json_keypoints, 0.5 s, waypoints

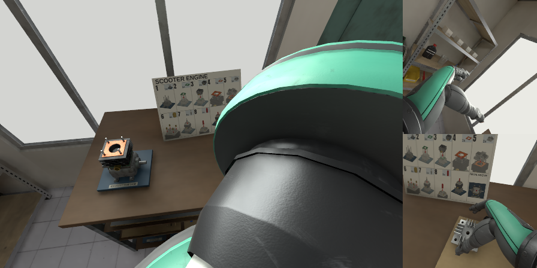R 161 -574 71, 43 37 -82, 67 -74 1, 96, tips 16 -11 124, 23 102 126, 6 101 127, -10 40 66, -21 40 59. L 402 387 520, 63 -77 -9, -78 -61 -14, 96, tips 15 12 123, 21 -106 124, 4 -106 125, -13 -107 122, -28 -104 102. Base. Head -54 48. Camera 47 -64 644, 39 -55 -74, -81 -58 0
{"right": {"points": [108.9, -618.5, 169.4, 122.3, -530.4, 70.3, 199.8, -616.7, 71.9], "thumb": [15.9, -10.6, 123.6], "index": [22.9, 101.8, 125.6], "middle": [6.4, 101.3, 126.6], "ring": [-9.5, 40.0, 66.1], "little": [-20.8, 39.5, 59.4]}, "left": {"points": [326.3, 479.9, 530.9, 356.6, 351.6, 511.3, 446.7, 422.8, 527.9], "thumb": [15.0, 12.0, 123.1], "index": [21.1, -105.6, 124.2], "middle": [4.0, -106.2, 125.3], "ring": [-12.6, -106.9, 121.5], "little": [-28.1, -104.4, 102.2]}, "base": [0.0, 0.0, 0.000], "head": [-0.948, 0.830]}

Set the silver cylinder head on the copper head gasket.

{"right": {"points": [105.9, -618.2, 155.7, 119.8, -532.0, 56.1, 194.9, -615.5, 57.5], "thumb": [15.0, -6.6, 124.2], "index": [23.4, 100.5, 125.4], "middle": [6.6, 101.0, 124.7], "little": [-20.6, 39.5, 59.6]}}
